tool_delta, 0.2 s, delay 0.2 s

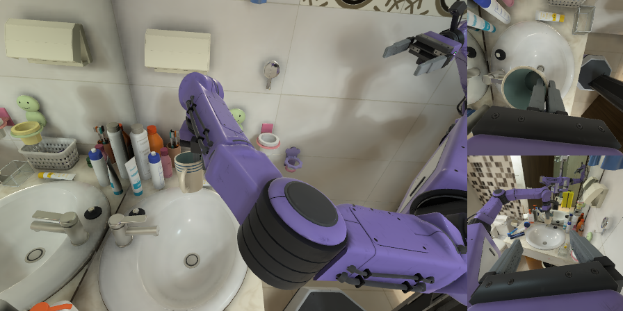R 467 134 638, -90 29 -32, -38 -17 91, 94. L -60 398 480, -3 99 12, 99 4 -11, 10. Camera 684, 4 61 79, 100 -7 0

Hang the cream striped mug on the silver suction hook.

R500500500 L550547483495491540490
